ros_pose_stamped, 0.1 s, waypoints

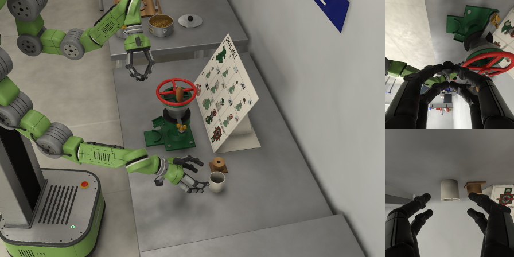R 748 -281 77, 81 22 -54, -26 97 0, 73, tips 19 -44 147, 18 44 147, -18 45 147, -18 -44 147. L 524 5 288, 20 -60 -78, 94 33 -1, 16, tips 19 12 146, 18 -20 147, -18 -8 144, -18 6 144. Base. Camera 761 -1245 1290, -3 70 -71, 100 5 1
right_pose: {position: {x: 0.7484, y: -0.2807, z: 0.0771}, orientation: {x: -0.115, y: 0.871, z: 0.064, w: 0.473}}
right_gripper: {position: 0.0727}
right_thumb: {thumb_x: 0.0188, thumb_y: -0.0443, thumb_z: 0.1465}
right_index: {index_x: 0.0184, index_y: 0.0443, index_z: 0.1467}
right_middle: {middle_x: -0.0184, middle_y: 0.0445, middle_z: 0.1470}
right_ring: {ring_x: -0.0184, ring_y: -0.0441, ring_z: 0.1467}
left_pose: {position: {x: 0.5237, y: 0.0046, z: 0.2884}, orientation: {x: 0.544, y: 0.770, z: -0.195, w: 0.271}}
left_gripper: {position: 0.0159}
left_thumb: {thumb_x: 0.0186, thumb_y: 0.0122, thumb_z: 0.1461}
left_index: {index_x: 0.0184, index_y: -0.0197, index_z: 0.1472}
left_middle: {middle_x: -0.0184, middle_y: -0.0076, middle_z: 0.1441}
left_ring: {ring_x: -0.0184, ring_y: 0.0058, ring_z: 0.1439}
base: {forward: 0.0000, left: 0.0000, turn_left: 0.000}

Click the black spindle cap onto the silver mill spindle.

right_pose: {position: {x: 0.7475, y: -0.2813, z: 0.0779}, orientation: {x: -0.115, y: 0.871, z: 0.064, w: 0.473}}
right_gripper: {position: 0.0729}
right_thumb: {thumb_x: 0.0188, thumb_y: -0.0445, thumb_z: 0.1465}
right_index: {index_x: 0.0184, index_y: 0.0446, index_z: 0.1467}
right_middle: {middle_x: -0.0184, middle_y: 0.0448, middle_z: 0.1470}
right_ring: {ring_x: -0.0184, ring_y: -0.0448, ring_z: 0.1465}
left_pose: {position: {x: 0.5613, y: 0.0026, z: 0.3028}, orientation: {x: 0.549, y: 0.765, z: -0.196, w: 0.273}}
left_gripper: {position: 0.0005}
left_thumb: {thumb_x: 0.0186, thumb_y: 0.0012, thumb_z: 0.1421}
left_index: {index_x: 0.0184, index_y: -0.0037, index_z: 0.1422}
left_middle: {middle_x: -0.0184, middle_y: -0.0006, middle_z: 0.1411}
left_ring: {ring_x: -0.0184, ring_y: -0.0012, ring_z: 0.1409}
base: {forward: 0.0001, left: -0.0002, turn_left: -0.001}
